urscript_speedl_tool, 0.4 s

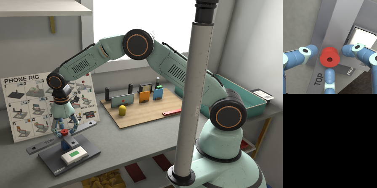R -279 658 817, 0 100 0, 56 0 -83, 43, tips 0 -30 146, 26 14 146, -26 14 146. Base. Camera 772, 4 48 88, 100 -8 0

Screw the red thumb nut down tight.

speedl(in_tool([0.000, 0.000, 0.009, 0.00, 0.00, -1.41]), a=5)
rq_move(176)
set_thumb([0.000, 0.000, 0.000])
set_index([0.000, 0.000, 0.000])
set_middle([0.000, 0.000, 0.000])
set_base([0.000, 0.000, 0.000])
